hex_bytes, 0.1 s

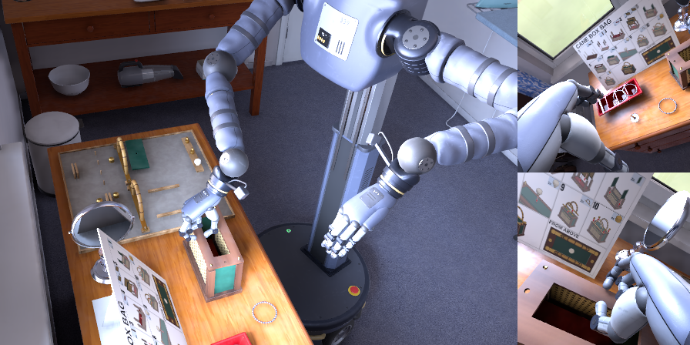R -55 1070 924, 9 97 -22, -93 0 -38, 10, tips 18 29 107, 19 63 108, 6 45 62, -10 43 56, -22 42 51. L 270 839 760, 0 100 0, 86 0 50, 96, tips 15 12 123, 21 -106 124, 4 -106 125, -13 -107 122, -28 -104 102. Base. Camera 1202, 6 67 74, 100 -9 0

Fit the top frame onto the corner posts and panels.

7F680281781D80A806FFF800800800800800800800800800800800800800800800800800800800800800000800800800800800800800800800800800800800800800800800800
